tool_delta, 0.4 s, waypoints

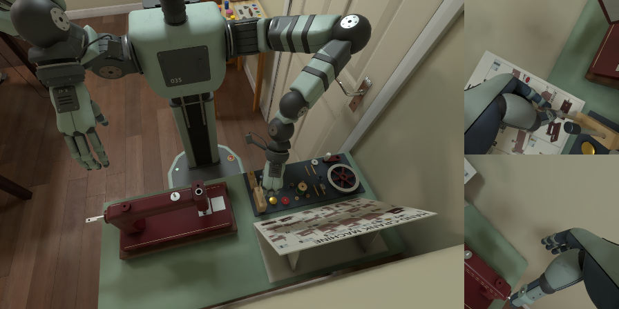R -247 370 262, 0 100 0, 24 0 -97, 81, tips 13 -10 103, 18 89 104, 3 90 105, -11 90 102. L 104 672 292, -1 100 -4, 13 4 99, 0, tips 13 -30 104, 14 -46 105, 5 -37 58, -8 -35 51. Base. Camera 849, 0 85 53, 100 0 0

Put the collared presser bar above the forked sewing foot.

R500500500500500500500 L500500497t501495498i501505498m500500499r500500498 B500500500
